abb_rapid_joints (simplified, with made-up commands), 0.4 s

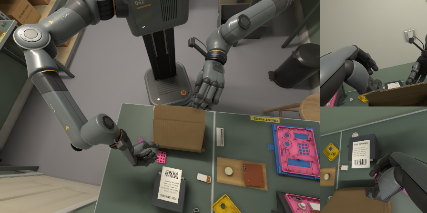R joints 90 68 -102 76 -51 42 -110, 674 -153 946, -1 81 -58, 65 -44 -62, 29, tips 17 24 123, 26 70 124, 6 70 125, -15 70 121. L joints 48 71 -37 128 -154 37 -94, 567 27 1065, 52 -58 -63, -75 6 -66, 22, tips 17 -28 124, 25 -66 124, 6 -66 124, -14 -66 121. Torso joints 580. Base. Camera 743 -70 1523, -38 -4 -92, 22 97 -13
T_ROB_R: MoveAbsJ [89.8,68.2,-102.3,76.5,-51.4,42.2,-110.1], v10, fine, tool0;
T_ROB_R: g_MoveTo 29.4;
T_ROB_R: Set_thumb [17.2,23.8,123.3];
T_ROB_R: Set_index [25.6,69.6,124.5];
T_ROB_R: Set_middle [5.6,69.8,124.9];
T_ROB_R: Set_ring [-14.7,70.1,120.7];
T_ROB_L: MoveAbsJ [48.2,71.5,-37.0,127.5,-154.0,37.0,-94.3], v10, fine, tool0;
T_ROB_L: g_MoveTo 21.8;
T_ROB_L: Set_thumb [17.0,-27.7,123.6];
T_ROB_L: Set_index [25.3,-66.0,124.4];
T_ROB_L: Set_middle [5.6,-65.9,124.0];
T_ROB_L: Set_ring [-14.3,-65.7,120.9];
Set_torso [580.5];
Set_base [0.0,0.0,0.0];

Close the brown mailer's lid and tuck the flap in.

T_ROB_R: MoveAbsJ [80.6,45.5,-95.5,46.8,-35.4,58.9,-125.6], v300, fine, tool0;
T_ROB_R: Set_thumb [17.2,23.6,123.3];
T_ROB_R: Set_index [25.7,69.2,124.3];
T_ROB_R: Set_middle [5.6,69.6,125.3];
T_ROB_R: Set_ring [-14.5,70.2,120.7];
T_ROB_L: MoveAbsJ [51.8,60.7,-42.0,126.5,-164.2,37.9,-100.3], v200, fine, tool0;
T_ROB_L: g_MoveTo 22.0;
T_ROB_L: Set_thumb [17.1,-27.6,123.6];
T_ROB_L: Set_index [25.7,-66.2,124.3];
T_ROB_L: Set_middle [5.6,-66.0,123.8];
T_ROB_L: Set_ring [-14.6,-65.6,120.9];
